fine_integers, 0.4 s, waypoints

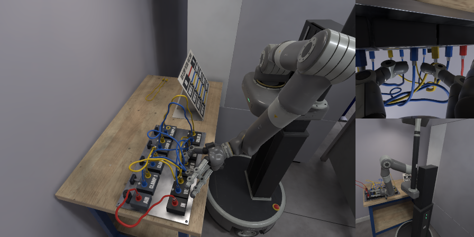R 446 324 83, 92 18 -36, -15 98 10, 22, tips 0 -24 158, 30 122 159, 0 21 160, -30 122 160. Base. Camera 430 793 747, 6 -76 -65, -100 -6 -2
44619,32422,8278,-820,19400,2015,2233,0,-2432,15791,3034,12240,15915,0,2131,15980,-3034,12152,15986,0,0,0

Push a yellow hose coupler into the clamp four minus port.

44390,32396,8476,-819,19399,2020,2113,0,-2285,15749,3034,12496,15713,0,2193,15997,-3034,12559,15591,8,3,-3
